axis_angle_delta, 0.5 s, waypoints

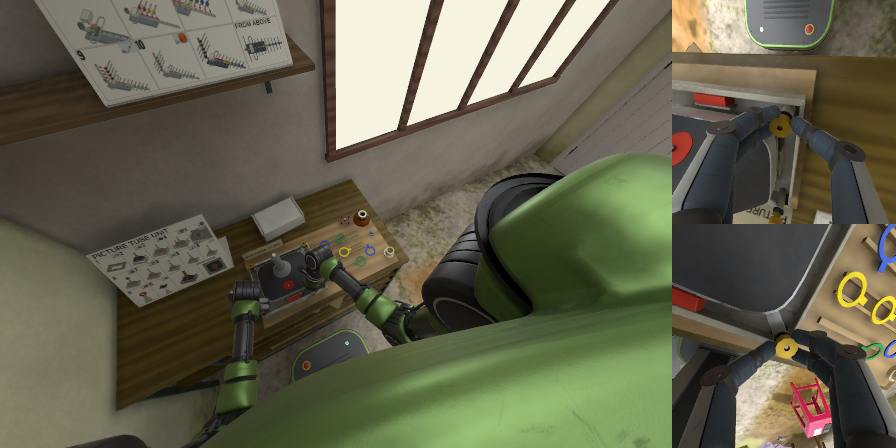R 376 -95 880, 11 -20 -97, 53 -82 23, 15, tips 0 -16 145, 12 16 147, -12 14 146. L 378 157 879, -2 -23 -97, 4 97 -23, 13, tips 0 15 145, 12 -13 147, -12 -18 146. Base. Camera 92 -30 1820, 47 -23 -85, -43 -90 0

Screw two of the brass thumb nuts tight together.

right position: 0.4 0.1 0.1; rotation: 0.01 -0.03 -1.00 23.9; gripper: 0.0; thumb: 0.0 1.3 -0.5; index: 0.0 -1.1 -0.4; middle: 0.0 -1.0 -0.4
left position: 0.5 0.0 0.1; rotation: 0.01 -0.02 -1.00 24.4; gripper: 0.0; thumb: 0.0 -1.4 -0.6; index: 0.0 1.2 -0.5; middle: 0.0 0.9 -0.3
base: 0.0 0.0 0.0
